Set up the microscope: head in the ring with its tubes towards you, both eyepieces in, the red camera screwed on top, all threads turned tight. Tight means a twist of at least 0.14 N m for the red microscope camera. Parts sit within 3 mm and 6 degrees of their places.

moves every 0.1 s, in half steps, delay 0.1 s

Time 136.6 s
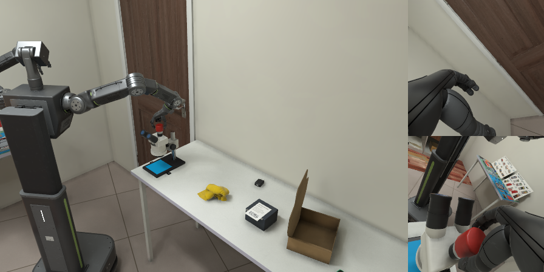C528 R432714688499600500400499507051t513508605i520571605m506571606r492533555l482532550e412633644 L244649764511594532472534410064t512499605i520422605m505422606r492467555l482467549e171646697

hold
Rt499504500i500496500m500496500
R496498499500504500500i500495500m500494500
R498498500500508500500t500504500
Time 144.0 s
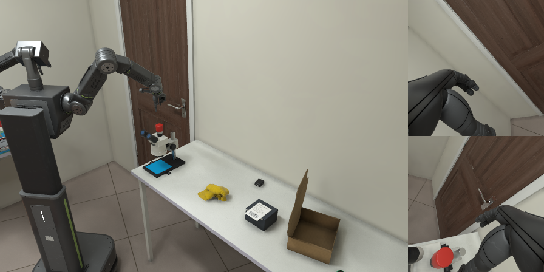C528 R432682688499600501506499600081t513490603i520589604m506589606r492534555l482533550e385598626 L244649764511594532472534410064t512499605i520422605m505422606r492467555l482467549e171646697

hold
hold
hold
hold
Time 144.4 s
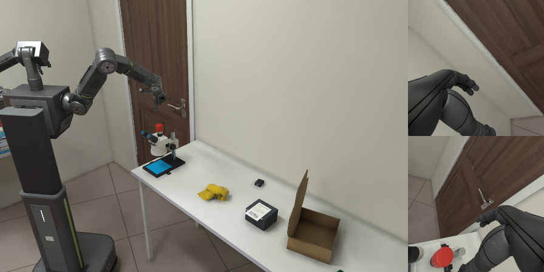C528 R432682688499600501506499600081t513490603i520589604m506589606r492534555l482533550e385598626 L244649764511594532472534410064t512499605i520422605m505422606r492467555l482467549e171646697

R500500498
hold
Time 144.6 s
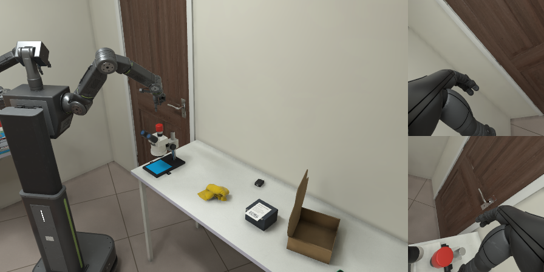C528 R432682688499600501506499600081t513490603i520589604m506589606r492534555l482533550e385598626 L244649764511594532472534410064t512499605i520422605m505422606r492467555l482467549e171646697

hold
hold
hold
hold
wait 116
done
